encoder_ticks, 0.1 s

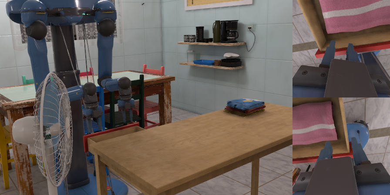R joints -30 -5 110 3 -103 31, 359 -41 810, 0 5 -100, 1 -100 -5, 48. L joints -6 -20 122 -1 -100 -16, 314 196 804, 3 2 -100, -37 -93 -3, 30. Torso joints 687. Base. Camera 1888 -726 1348, -81 55 -22, 57 82 -4
1704,1994,3298,2080,871,2397,48,1981,1819,3436,2034,907,1866,30,687,0,0,2048

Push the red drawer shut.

1739,1978,3321,2088,865,2363,48,1936,1780,3462,2029,932,1813,30,687,0,0,2048
